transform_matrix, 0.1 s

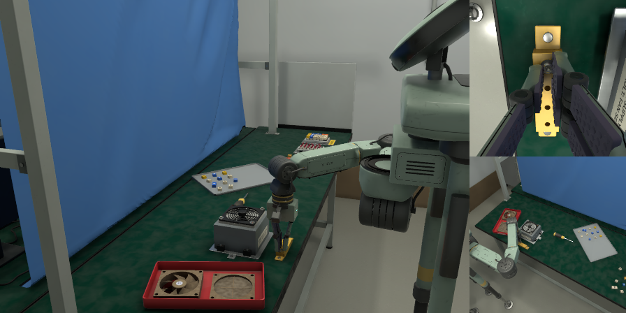R 513 -157 34, 0 0 -100, 100 -2 0, 7. Base. Camera 240 1002 712, 32 -89 -31, -94 -34 -2
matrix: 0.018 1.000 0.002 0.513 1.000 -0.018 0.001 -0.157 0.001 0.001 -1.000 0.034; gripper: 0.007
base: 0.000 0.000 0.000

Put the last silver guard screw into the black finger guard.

matrix: 0.018 1.000 0.001 0.513 1.000 -0.018 0.000 -0.157 0.000 0.001 -1.000 0.039; gripper: 0.006
